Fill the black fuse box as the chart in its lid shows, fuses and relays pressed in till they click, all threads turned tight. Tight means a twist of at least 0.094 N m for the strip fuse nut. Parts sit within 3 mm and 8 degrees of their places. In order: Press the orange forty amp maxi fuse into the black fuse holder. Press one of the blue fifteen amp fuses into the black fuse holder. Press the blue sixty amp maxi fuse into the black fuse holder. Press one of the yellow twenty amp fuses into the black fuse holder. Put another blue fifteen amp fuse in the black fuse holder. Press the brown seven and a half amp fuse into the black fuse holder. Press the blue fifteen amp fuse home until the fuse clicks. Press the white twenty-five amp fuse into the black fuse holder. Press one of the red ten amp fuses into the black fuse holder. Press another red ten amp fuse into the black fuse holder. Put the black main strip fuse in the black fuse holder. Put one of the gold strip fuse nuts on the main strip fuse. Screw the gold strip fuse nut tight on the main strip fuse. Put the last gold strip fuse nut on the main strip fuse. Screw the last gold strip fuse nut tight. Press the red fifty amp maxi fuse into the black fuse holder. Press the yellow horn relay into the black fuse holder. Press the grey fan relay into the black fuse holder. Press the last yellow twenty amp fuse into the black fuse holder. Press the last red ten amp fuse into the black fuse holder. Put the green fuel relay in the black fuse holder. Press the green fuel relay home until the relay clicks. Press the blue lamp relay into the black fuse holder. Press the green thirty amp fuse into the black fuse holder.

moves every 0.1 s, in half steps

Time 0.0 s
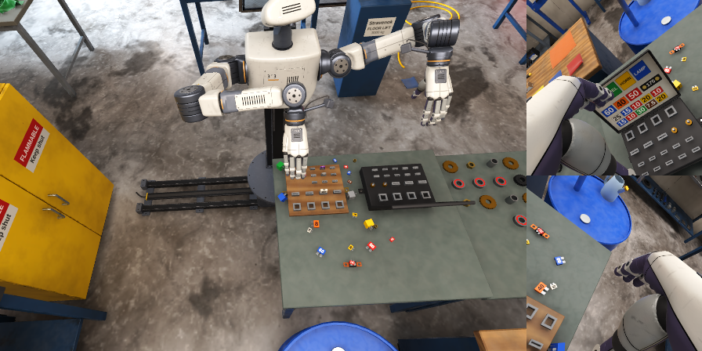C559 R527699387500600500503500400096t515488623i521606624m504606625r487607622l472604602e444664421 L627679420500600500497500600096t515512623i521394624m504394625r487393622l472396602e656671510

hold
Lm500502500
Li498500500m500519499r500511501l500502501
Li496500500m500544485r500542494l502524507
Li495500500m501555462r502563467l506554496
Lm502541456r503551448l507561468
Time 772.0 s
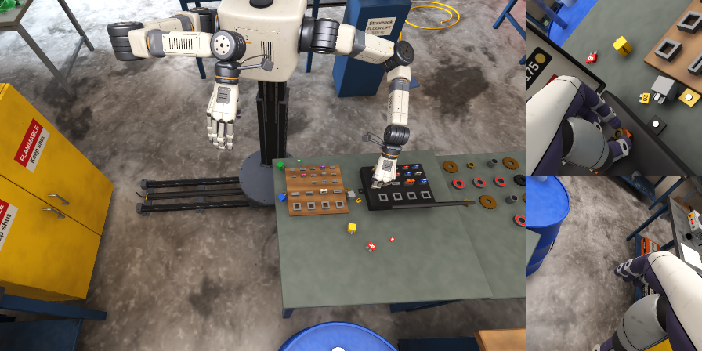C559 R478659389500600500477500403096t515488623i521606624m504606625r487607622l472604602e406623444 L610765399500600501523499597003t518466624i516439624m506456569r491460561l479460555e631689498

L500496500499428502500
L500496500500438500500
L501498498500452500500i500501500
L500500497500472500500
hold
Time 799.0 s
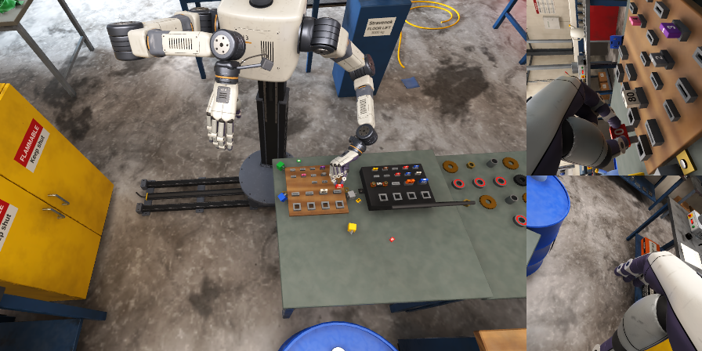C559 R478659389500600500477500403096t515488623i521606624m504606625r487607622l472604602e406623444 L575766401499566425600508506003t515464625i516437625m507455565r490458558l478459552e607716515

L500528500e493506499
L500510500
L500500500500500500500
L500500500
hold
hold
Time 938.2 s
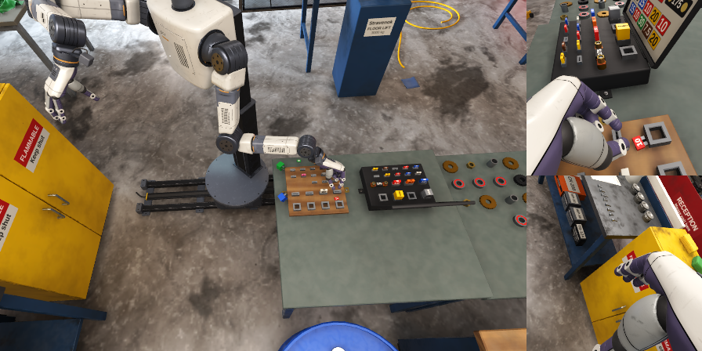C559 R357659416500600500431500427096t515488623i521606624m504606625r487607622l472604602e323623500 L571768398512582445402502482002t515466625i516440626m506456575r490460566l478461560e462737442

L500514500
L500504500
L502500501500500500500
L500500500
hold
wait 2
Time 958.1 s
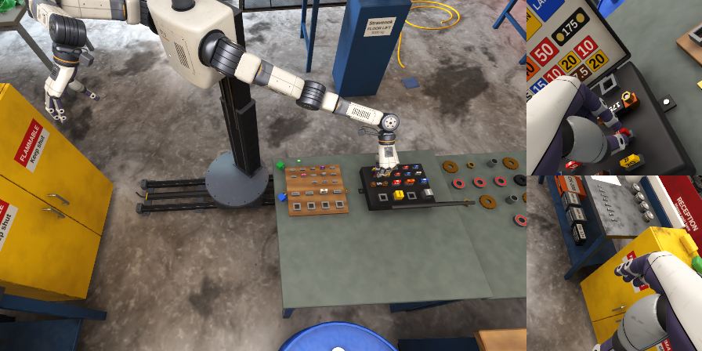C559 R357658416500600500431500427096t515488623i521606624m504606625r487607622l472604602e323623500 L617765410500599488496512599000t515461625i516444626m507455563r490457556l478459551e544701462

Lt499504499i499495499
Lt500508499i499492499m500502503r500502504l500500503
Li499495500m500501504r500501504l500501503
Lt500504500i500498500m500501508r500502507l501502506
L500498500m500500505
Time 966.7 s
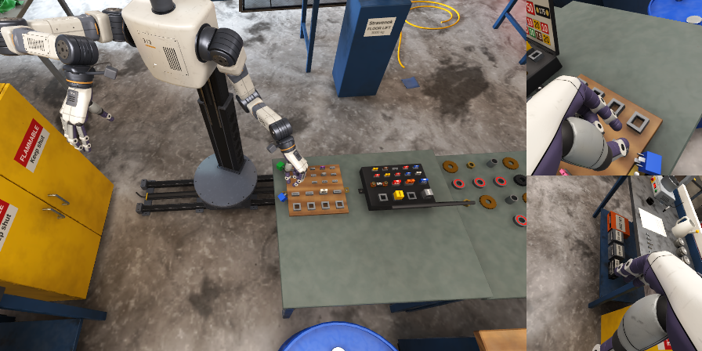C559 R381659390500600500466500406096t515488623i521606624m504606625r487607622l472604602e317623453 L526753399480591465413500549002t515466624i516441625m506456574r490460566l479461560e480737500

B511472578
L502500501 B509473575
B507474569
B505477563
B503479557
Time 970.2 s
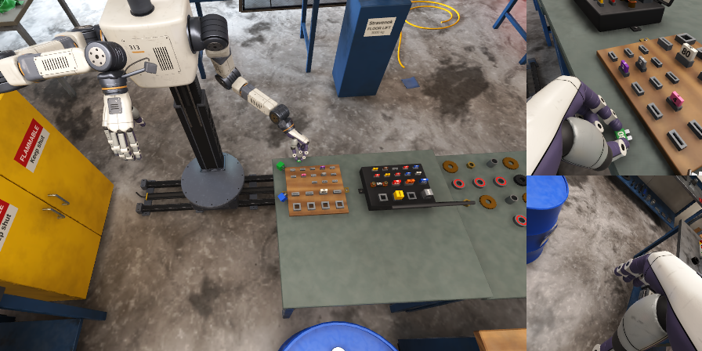C559 R411658384500600500505500400096t515488623i521606624m504606625r487607622l472604602e327623417 L537780443492577436401500512002t515466624i516441625m506456574r490460566l479461560e456734533

Li500504500
hold
Li500504500
Li501505500
hold
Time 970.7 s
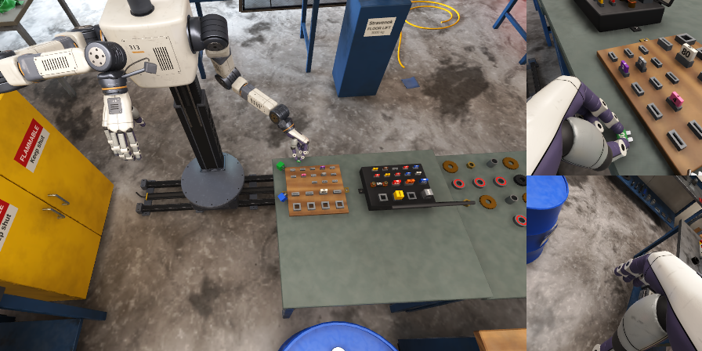C559 R411658384500600500505500400096t515488623i521606624m504606625r487607622l472604602e327623417 L537779443492577436401500512000t515466624i516446626m506456574r490460566l479461560e456734533

Lt500497499i500502499
Lt501492498i501505498m500500499r500500499l500500499
Li501505498m500500497r500500497l501500497
L500500500
L500490500m500500497r500500497
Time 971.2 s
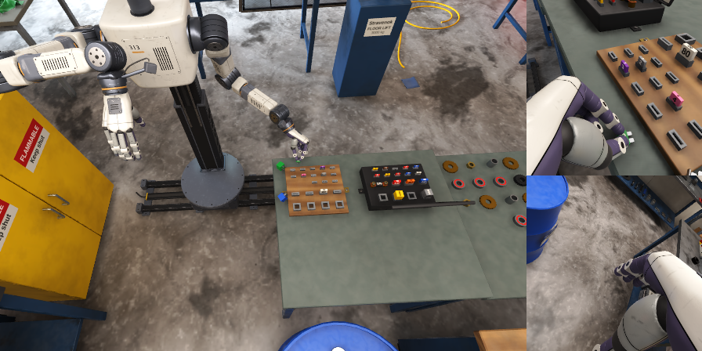C559 R411658384500600500505500400096t515488623i521606624m504606625r487607622l472604602e327623417 L537779443492577436401500512000t516463624i517447625m507456571r490460563l479461557e456734533

L500480500m500500497r500500497l500500498
L500470500m500500497l500500498e508494512
L500464500m500500497r500500497l500500498e517490520
L500474500e516492516
Lm500500497r499499498l500499498e508496506
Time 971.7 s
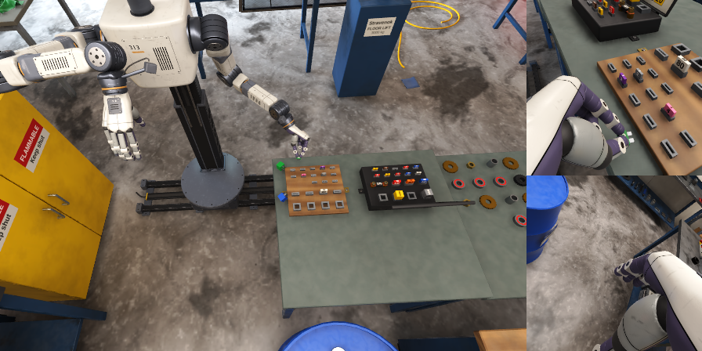C559 R411658384500600500505500400096t515488623i521606624m504606625r487607622l472604602e327623417 L537773443492577436401500512000t515463624i517447625m507456567r491460560l479461554e458732536

hold
hold
Lr500498499l500499499
hold
L501498498501504498500e515494510
L499494494505514497500e540486523
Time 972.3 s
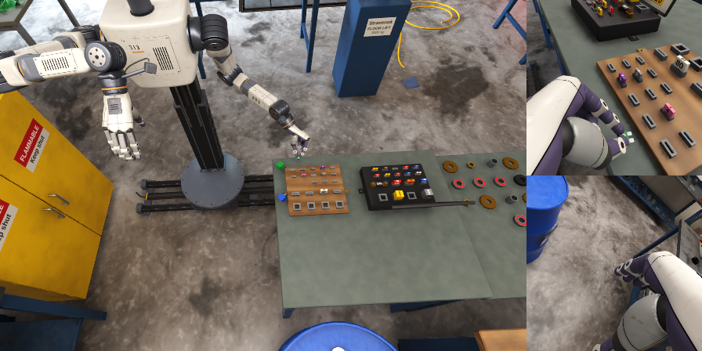C559 R411658384500600500505500400096t515488623i521606624m504606625r487607622l472604602e327623417 L537772443492577436401500513000t515464624i517447625m507456565r490458558l478459552e460732537

L501488490509526492500
L500484484512538489500
L498482480512548489500
L497480479512554492500t500494499i500506498
L497480479511554493500t501492498i501507497m500499499r500500499
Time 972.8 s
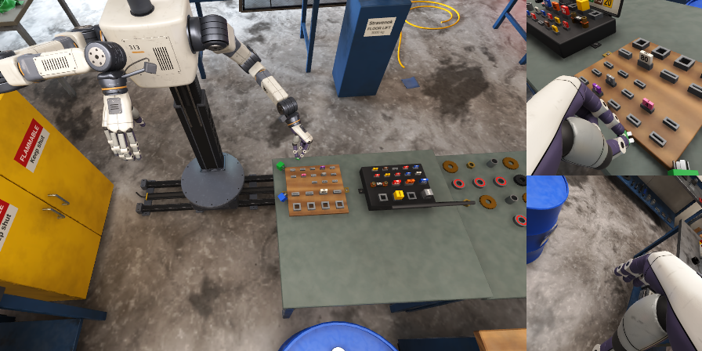C559 R411658384500600500505500400096t515488623i521606624m504606625r487607622l472604602e327623417 L536769439478584450412505548000t515463624i517447625m507456565r490458558l478459552e485720547

L498480477509554495500t500491497i501509496l500500499
L498482477507556495500t501492497i501507497m500499498r500499498l500499499
L499484476504556495500t501491497i501508497e632386464
L505486473501554493500t501492498i501507498e581438456
L508488468497552487500t501494498i501505498e536492454
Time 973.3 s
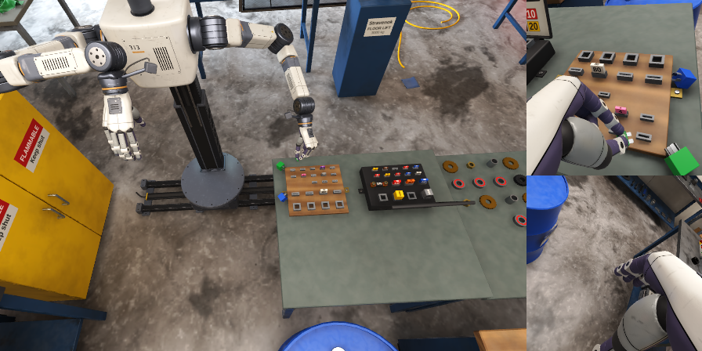C559 R411658384500600500505500400096t515488623i521606624m504606625r487607622l472604602e327623417 L535765434464588469443505582000t515464624i517447625m507455563r490457556l478458551e519695542

L511488465495552481500i501505498m500501501r500501501l501501501
L514492465492550475500i501506498
L519498464493548471500i501505498
L521502463494546466500t501493498i501507498
L524504462495544465500t501492498i501508497
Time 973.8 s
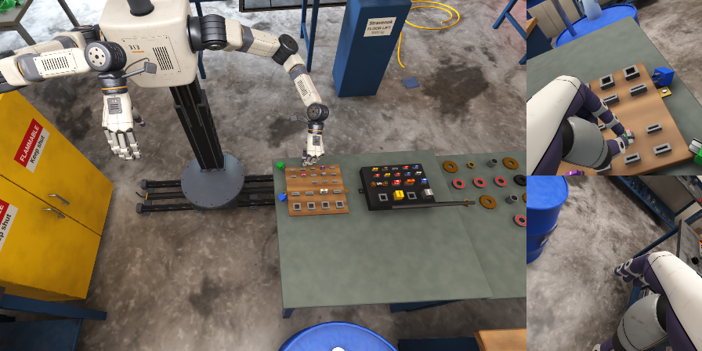C559 R411658384500600500505500400096t515488623i521606624m504606625r487607622l472604602e327623417 L541764425474595482492517598000t515463624i517447625m507456564r490458557l478459552e523700529

L524504462497544466500t501490497i501509496m500499499r500499499l500499499
L521504463496546468500t502489496i502511495
L517504464493548471500t502487495i502512495
L513504469488546474500t502489496i502511496
L507504472484546476500t501493498i501506498
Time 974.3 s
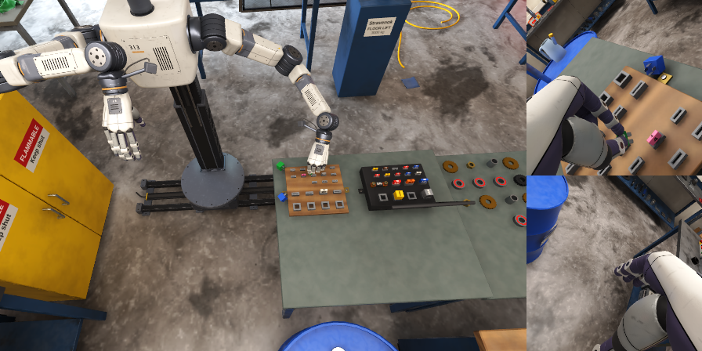C559 R411658384500600500505500400096t515488623i521606624m504606625r487607622l472604602e327623417 L547765415495598482538519590000t514464624i516447625m507455563r490457556l478458551e526703515

L502506476478546479500t501494498i501506498
L498504477473546480500i501505498m500501501r499501501l500501501
L494506479470542480500t501493498i501506498
L493506481470542480500t501495499i501505498
L493506484468540479500m500500501
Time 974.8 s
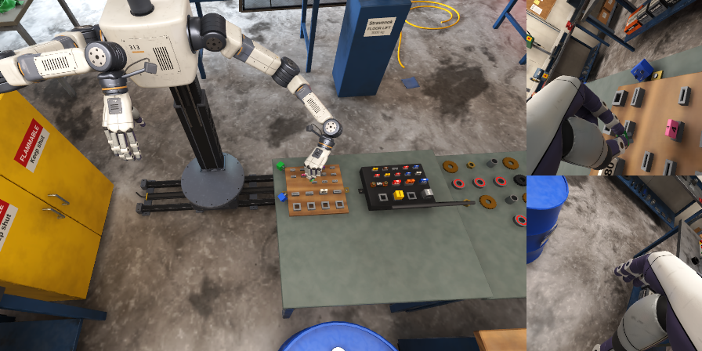C559 R411658384500600500505500400096t515488623i521606624m504606625r487607622l472604602e327623417 L546766408502592460574526562000t514463624i517447625m507456564r489458557l478459552e522709505

L491506482467540477500e492514475
L491506482468538473500
L494506482469536472500
L491508482469534472500
L493506481470532470500
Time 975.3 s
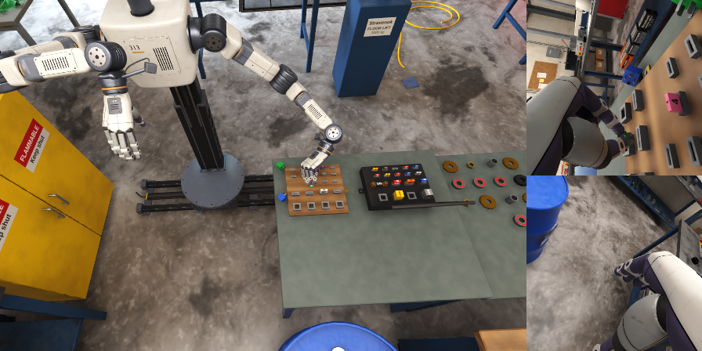C559 R411658384500600500505500400096t515488623i521606624m504606625r487607622l472604602e327623417 L544767403504575434595518525000t514464624i517448625m507456565r489458557l478459552e520713499

L494512485476526472500
L496520489483518480500
L497520495491510490500
hold
L500502500498500499500
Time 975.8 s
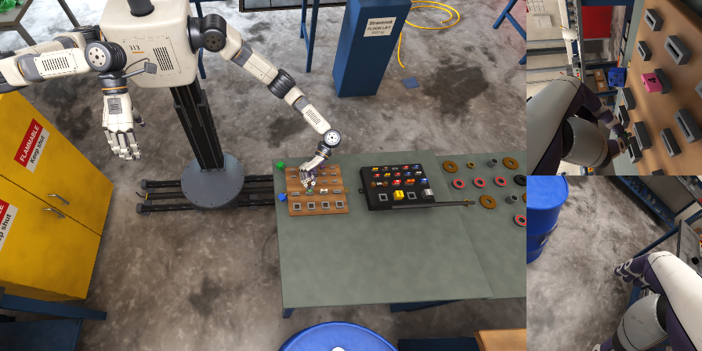C559 R411658384500600500505500400096t515488623i521606624m504606625r487607622l472604602e327623417 L543770400504565424599505509000t514464624i517448625m507456565r489458557l478459552e518715496

hold
hold
L502508501
L500516503
L499514502
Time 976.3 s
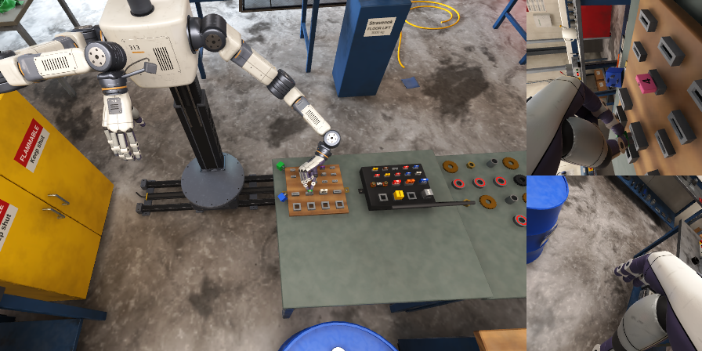C559 R411658384500600500505500400096t515488623i521606624m504606625r487607622l472604602e327623417 L543772400504564424599505510000t514464624i517448625m507456565r489458557l478459552e517716495

hold
hold
hold
hold
hold
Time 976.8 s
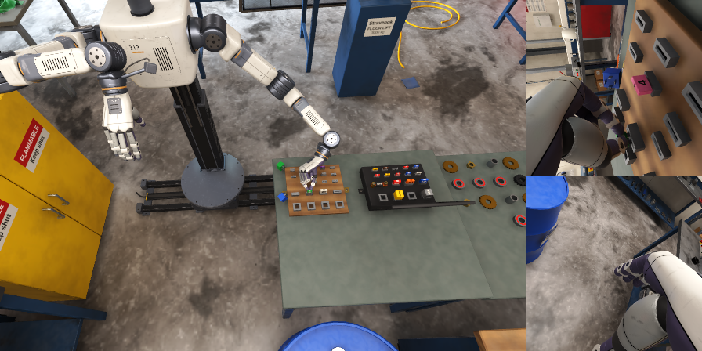C559 R411658384500600500505500400096t515488623i521606624m504606625r487607622l472604602e327623417 L543772400504564424599505510000t514464624i517448625m507456565r489458557l478459552e517716495

L503500500
hold
L501500498
hold
hold
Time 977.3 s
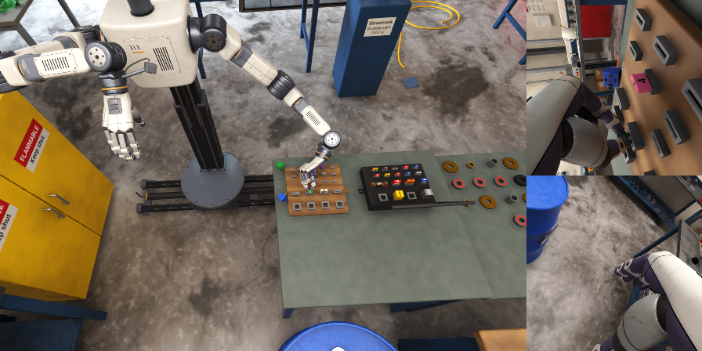C559 R411658384500600500505500400096t515488623i521606624m504606625r487607622l472604602e327623417 L544773400504564424599505510000t514464624i517448625m507456565r489458557l478459552e517716494

L500504500
L500508500r500500501l501500501
Lt501497499i500501499m500500502r500500502
Lt501501499i499496500m500499504r500500504l501501504
Lt501503500i499492501m500500505r501503505l501503504
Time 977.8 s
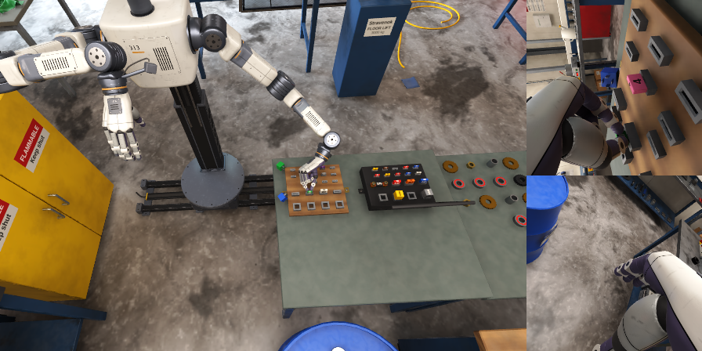C559 R411658384500600500505500400096t515488623i521606624m504606625r487607622l472604602e327623417 L544774400504564424599505510000t515464624i517446625m507455567r490458559l478459554e517716494

Lt500504501i498492501l501501505
Lt500503501i499495501m500500502r500501505l500500504
L500498500m500500502
L500486500r500499502l500500501
L500472500m499500502
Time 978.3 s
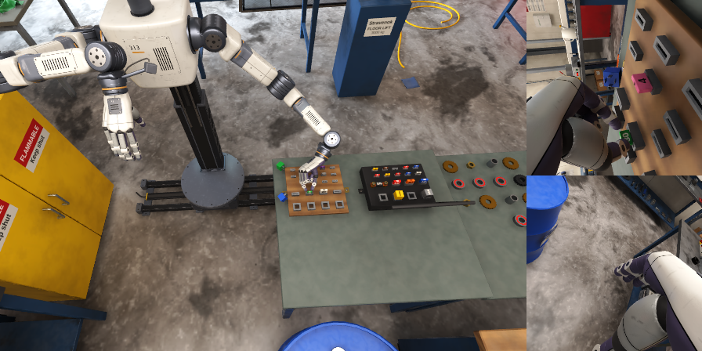C559 R411658384500600500505500400096t515488623i521606624m504606625r487607622l472604602e327623417 L543772400504564424599505510005t515467625i515439626m507455572r490460566l479461560e517716495

L500464500
L500464500m500500502
L499478502m500501501
L500492500m500501501
Lm500501501
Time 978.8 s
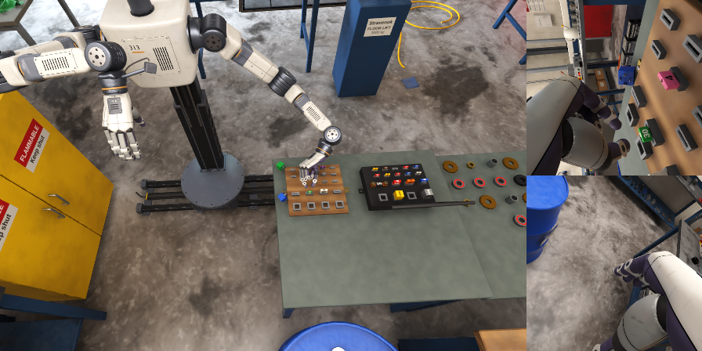C559 R411658384500600500505500400096t515488623i521606624m504606625r487607622l472604602e327623417 L543766400504564424599505510005t515467625i515439626m506456574r490460566l479461559e519714498

hold
L499500502502498501500t500505500i500495500
L498494506508492506500t500512500i500488500
L494488511515486513500
L490480518527476520500e516480531
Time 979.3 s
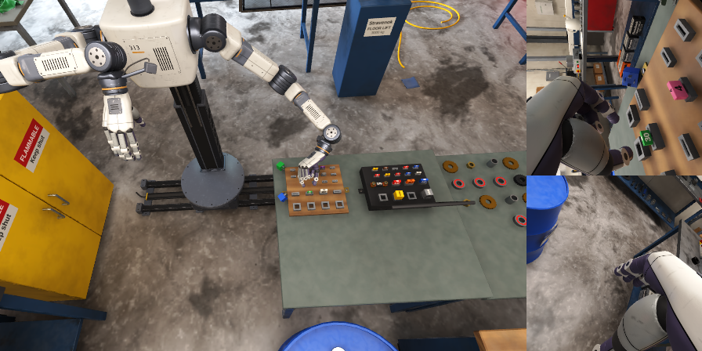C559 R411658384500600500505500400096t515488623i521606624m504606625r487607622l472604602e327623417 L543764401505571429598510518020t515478625i516428626m506457574r490460566l479461559e519714500

L488474524538466526500e521472541
L488470527541460529500e523470545
L488470527541456526500t500501500e524466543
L485470527542454522500
L485472527541452519500
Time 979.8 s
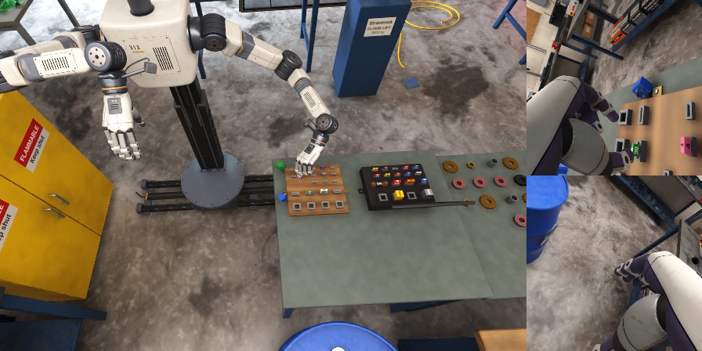C559 R411658384500600500505500400096t515488623i521606624m504606625r487607622l472604602e327623417 L539757410508593463579517558022t515480625i515427626m506457574r490460566l479461559e525705511

L487474525540448515500
L488474524536444509500
L490478525530442504500
L491480524524440499500
L492484522516438493500
